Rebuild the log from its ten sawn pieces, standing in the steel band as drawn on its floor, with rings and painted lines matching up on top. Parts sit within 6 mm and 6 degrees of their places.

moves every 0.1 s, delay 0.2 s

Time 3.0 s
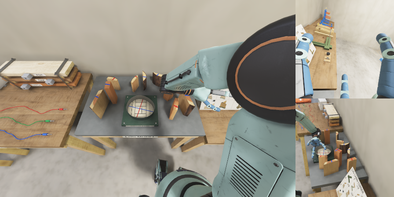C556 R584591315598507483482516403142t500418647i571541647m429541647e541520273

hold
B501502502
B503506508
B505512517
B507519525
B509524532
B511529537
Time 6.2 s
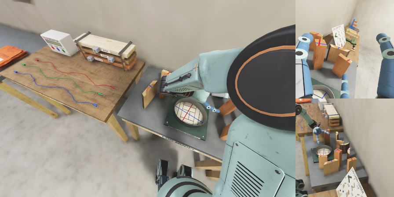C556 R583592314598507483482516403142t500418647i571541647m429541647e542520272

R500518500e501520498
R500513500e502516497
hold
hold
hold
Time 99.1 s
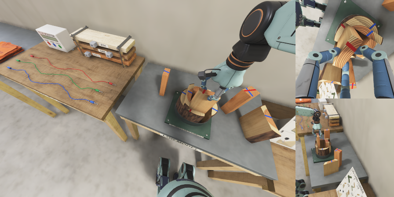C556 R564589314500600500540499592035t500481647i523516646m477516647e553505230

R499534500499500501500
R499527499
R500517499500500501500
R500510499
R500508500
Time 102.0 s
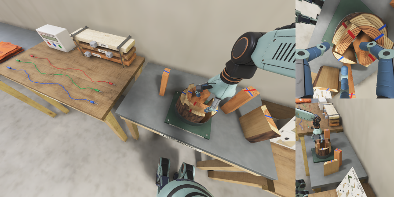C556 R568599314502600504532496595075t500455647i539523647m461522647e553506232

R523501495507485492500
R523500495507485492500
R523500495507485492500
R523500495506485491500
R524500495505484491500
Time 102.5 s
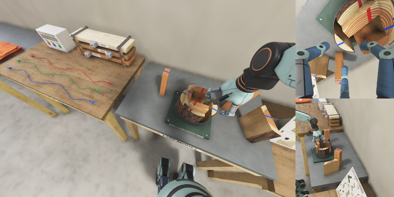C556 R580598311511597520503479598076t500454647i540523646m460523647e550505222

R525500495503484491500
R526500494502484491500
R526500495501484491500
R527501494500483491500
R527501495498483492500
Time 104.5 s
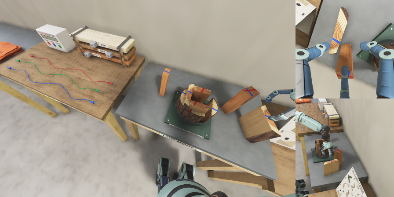C556 R635598302505599510406502534076t500454647i540523646m460523647e566510245

R510526499496494502500
R505522499498497501500
R501512499
R500504500
hold
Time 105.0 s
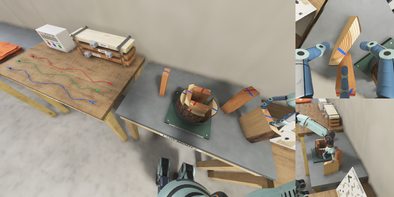C556 R642609300499600500402499518076t500454647i540523646m460523647e577515252

hold
R500504500
R500510500
R500515500
R501517500
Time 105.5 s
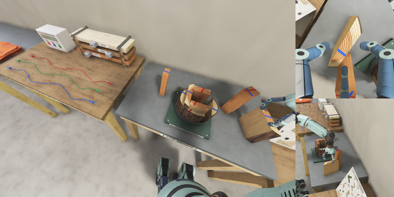C556 R642610301499600500402499518076t500454647i540523646m460523647e577516253

R500516500
R500512500
R500506500
R500502500
hold
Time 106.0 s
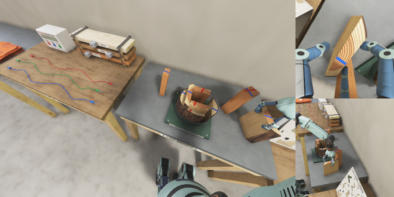C556 R642618300499600500402499518076t500454647i540523646m460523647e579517255

hold
Rt500511500i491495500m509495500
Rt500510503i490494500m511494500
Rt500510503i490494500m511494500
Rt500511502i492495500m508496500
Rt500515499m506496499
Rt500516498m503498500
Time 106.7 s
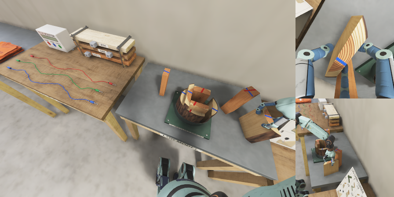C556 R642619301499600500402499518056t500464649i532518647m469518647e580517255

Rt500515497i498499500
Rt500516496i498499500
Rt500517495i497497499m501496499
Rt500518494i497493499m501493498
Rt500520492i496489498m501489497
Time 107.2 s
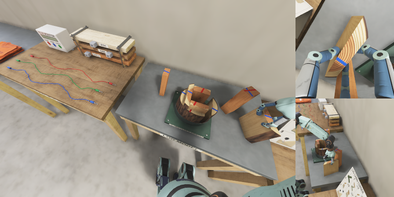C556 R642619301499600500402499518041t500479649i527518647m474518647e580517255

Rt500522490i496484497m502485497
R500499500t500524487i494483496m505484496
R499490500
R499479500501501500500
R498465501501503499500
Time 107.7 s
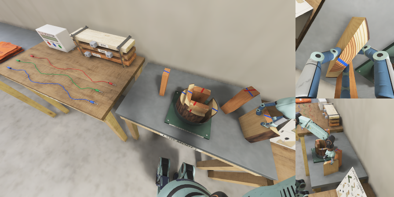C556 R642619300499600500402499518040t500482649i526520647m473519647e579517255

R498454501500504500500
R497448501500505500500
R497446501500506500500
R496445501500507500500
R495446502500508500500
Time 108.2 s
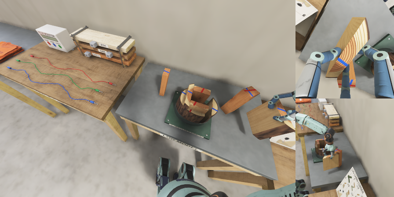C556 R641602301500600501403500523040t500482649i526520647m473519647e574514250

R493450503500511500500
R490456503500515501500
R489473504500518501500
R488489504500519500500
R488498504500519500500
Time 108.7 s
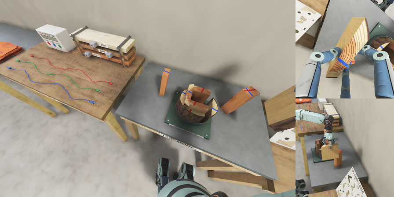C556 R638572302500600501409500542040t500482649i526520647m473519647e570512247

R488499504500519500500
R488499504500519500500
R488500504500519501500
R488500504500519501500
R488499504500519500500
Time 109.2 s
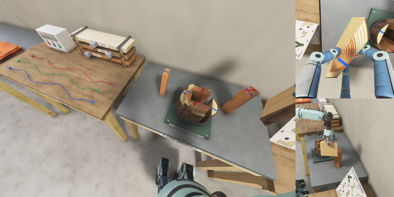C556 R631569304500600501430500571040t500482649i526520647m473519647e566510246

R488499504500519500500
R488499504500519500500
R488498504500519500500
R488498504500519500500
R488499504500519500500
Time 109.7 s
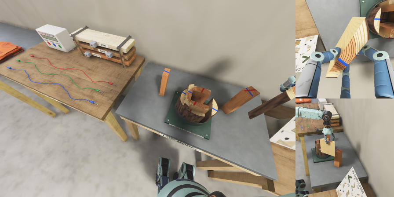C556 R625570306500600500460500592040t500482649i526520647m473519647e564509244

R488499504501519500500
R488499504501520501500
R488499503500519501500
R488499504500519500500
R488499504500519500500
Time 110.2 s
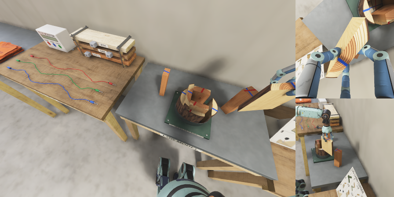C556 R618570309500600501496499600040t500482649i526520647m473519647e561509243

R488499503500519500500
R489499503500519500500
R488498503500519500500
R488499503500519500500
R488499503500519500500
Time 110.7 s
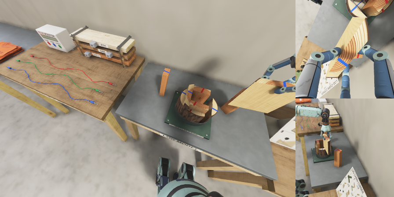C556 R612570311500600500531500595040t500482649i526520647m473519647e559508241

R488499504500519501500
R488499504501519501500
R488499504501519500500
R488498503500519500500
R488498503500519500500
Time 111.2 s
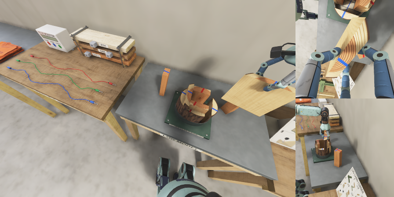C556 R605570313500600500563500578040t500482649i526520647m473519647e557508240

R488499503500519500500
R487499503500519500500
R487499503500519500500
R488499503500519500500
R488499503500519501500
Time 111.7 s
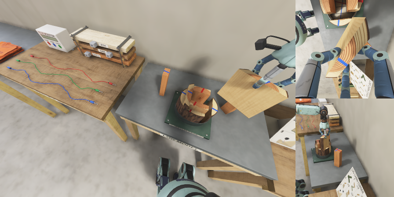C556 R598570314500600500586500550040t500482649i526520647m473519647e556507239

R488499504500520501500
R488499504500519500500
R488499503500519500500
R487498503500519500500
R487498503500519500500
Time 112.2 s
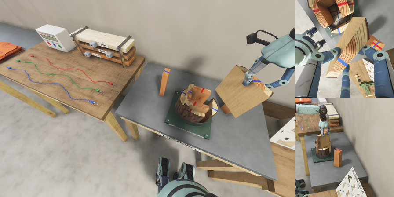C556 R592570316500600500599500516040t500482649i526520647m473519647e555507238

R487499503501519500500
R488500503501519500500
R488499503500518500500
R489499503500517501500
R491499503500513501500
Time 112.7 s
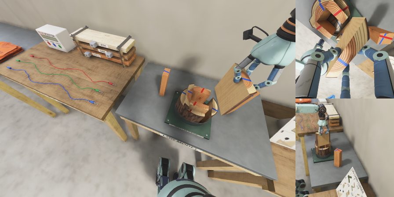C556 R585570318500600500598500480040t500482649i526520647m473519647e554507237

R494499502500509500500
hold
R499499500500501500500
hold
hold
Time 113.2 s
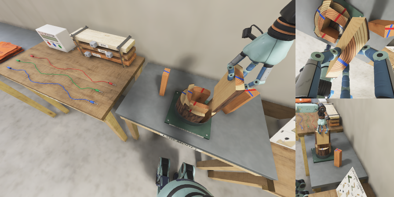C556 R581570319500600500592500460040t500482649i526520647m473519647e554507237

R500503500500499500500
R499508501501498499500
R499511501
R499511500
R499516500
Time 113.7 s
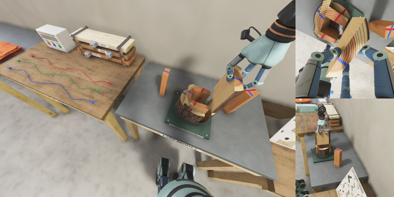C556 R581572320500600500592500461040t500482649i526520647m473519647e554506236

R499521501
R499519501
R499514500
R499510500
R500507499
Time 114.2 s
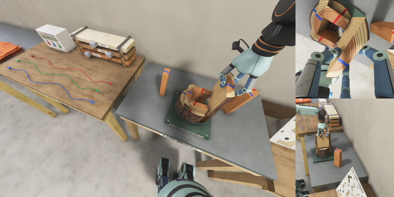C556 R580581320500600501592500461040t500482649i526520647m473519647e554507237

R500503500
hold
hold
hold
R500504499
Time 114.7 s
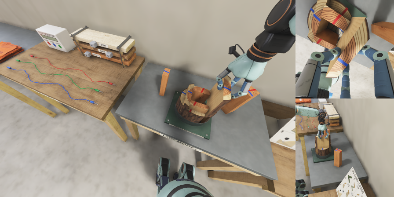C556 R580585320500600501592500461040t500482649i526520647m473519647e555507238

R500511499
R500519500
R500525501
R499528501
R499528500
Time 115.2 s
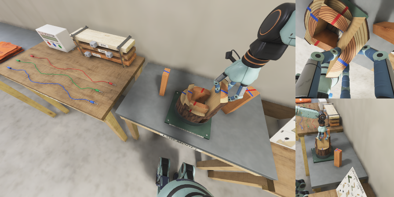C556 R580591320500600501592500461040t500482649i526520647m473519647e555507238

R500521499
R500513499
R500509500
R500507500
R500504500
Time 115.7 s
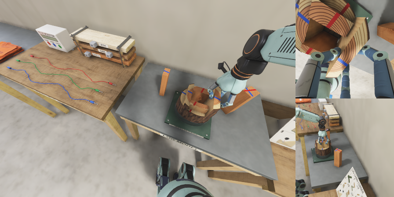C556 R580603320500600501592500461040t500482649i526520647m473519647e556508242

hold
hold
hold
R500507500500500499500
R499515500499500498500
R499516500499500497500
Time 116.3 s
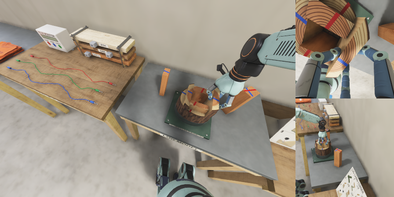C556 R580605320500600501592500461040t500482649i526520647m473519647e556508243

R499513500
R499510499
R500508500500500499500
R500506500
R500504500
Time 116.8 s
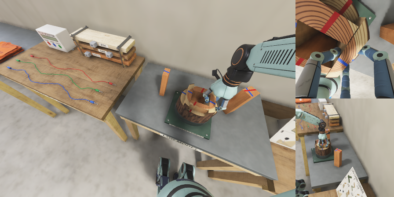C556 R579613320503600500592497461040t500482649i526520647m473519647e557509246

hold
hold
R500502500t500491498i512507500m488507500
Rt500492498i512507501m488507501
Rt500492497i514508501m486508501
R500501500t500489499i513508500m487508500
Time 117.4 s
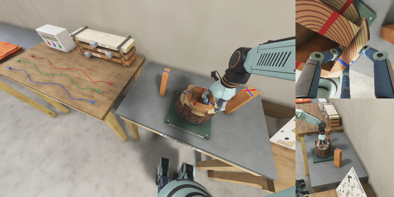C556 R580614320504600500592496461041t500482648i527520647m473520646e557509247

Rt500496501i507502499m494502499
Rt500500502i502498499m498499500
Rt500504501i499496499m501496499
Rt500504500m501497500
hold
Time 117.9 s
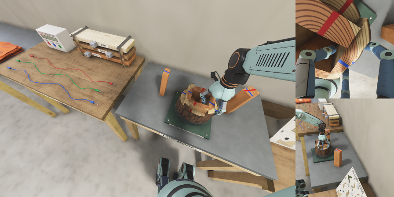C556 R580615320504600500592496461072t500471647i543528647m457528647e557510247

Rt500502500i500499500
hold
hold
R502491500501501500500t500476500
R505480500503502499500t500469501i510506500m490506500
R509470500506504497500t500468500i511506500m489506500
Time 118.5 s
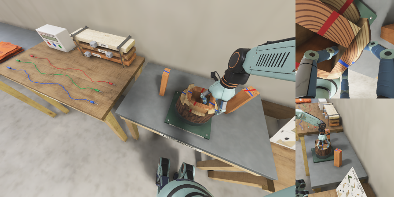C556 R580615320504600500592496461066t500475647i542525647m458525647e557509247

R513464500508505496500t500481499
R517466501511507496500
R521475502513509495500
R524487502515510495500
R525496502515511496500
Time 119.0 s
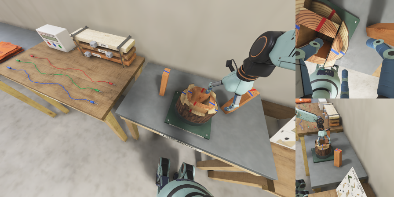C556 R587598321511598514588498452106t500439647i553531647m447531647e554506236

R527499503514512497500
R530500504513513498500
R534500504510514500500
R538501504506516502500
R539500506501517504500
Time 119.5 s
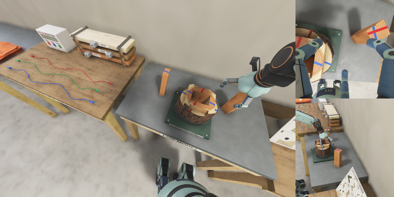C556 R602596323521591535575508434107t500439647i553531647m447531647e551505230

R536500506496516506500
R533500506492515507500
R530500505490514507500
R526500504490512506500
R522500504491511505500
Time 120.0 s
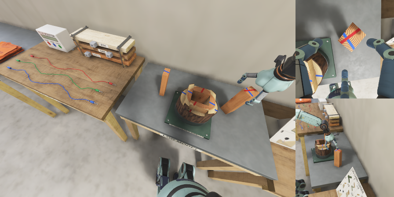C556 R621596326521595524551510414107t500438647i553531647m447531647e559508242

R517500503492508503500
R513500503494506502500
hold
R502500500499501500500
hold
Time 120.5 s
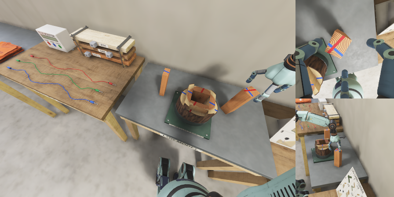C556 R631596327516599507536501407107t500438647i553531647m447531647e569514255

hold
R500507500
R500513500
R500519500
R500523500
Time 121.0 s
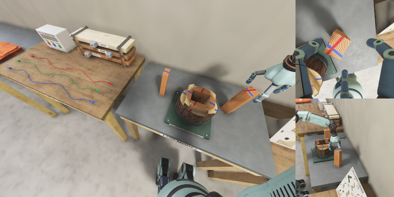C556 R631598327516599506535500406107t500438647i553531647m447531647e570515256

R500521500
R500516500
R500509499
R500503500
hold
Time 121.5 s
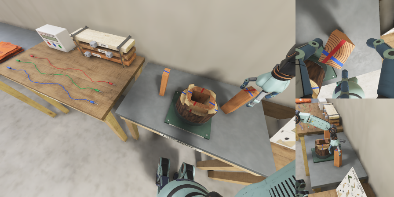C556 R631608327516599506535500406107t500438647i553531647m447531647e571516258

hold
Rt500513500i491495500m509495500
Ri485491500m515491500
Ri487492501m513492501
Rt500506499i489493501m511493501
Rt500508498i490494501m510494501
Rt500510497i489494500m511494500
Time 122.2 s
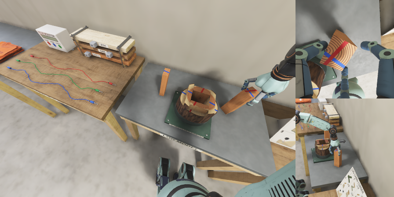C556 R631608327516599506535500406079t500450647i540523647m460523647e571516258

Rt500509498i489494500m511494500
Rt500504499i489494499m511494499
Rt500500501i489492498m510492498
Rt500497502i489491497m509492498
Rt500495503i490490496
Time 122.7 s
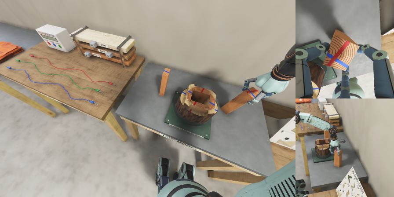C556 R631608327516599506535500406059t500455645i527517648m470520648e572516258

Rt500496503i491490497
Rt500509502i493493499m510493498
Rt500516500i494495501m508493500
Ri494496501
Ri497495501m501494500
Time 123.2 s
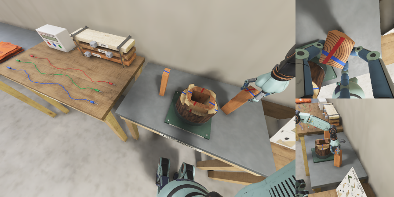C556 R631608327516599506535500406047t500447649i515509646m479513647e571516258

Ri499493499
Ri503492497m500493499
Ri509492498
hold
hold
